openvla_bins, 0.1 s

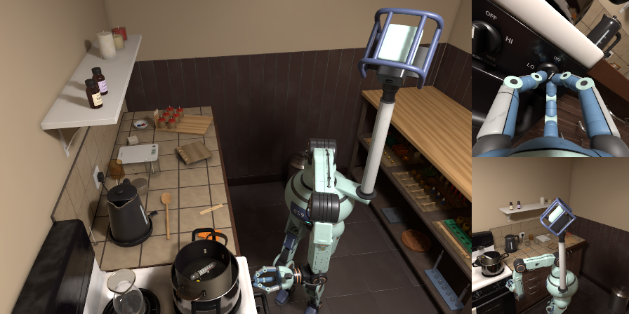R 77 492 1382, -99 8 -12, -14 -61 78, 6, tips 0 -15 147, 7 6 144, -6 6 143. Base. Camera 2034, -2 -82 -57

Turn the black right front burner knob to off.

128 128 128 141 127 128 11 128 128 128 128 128 128 128 128 128 128 128 128
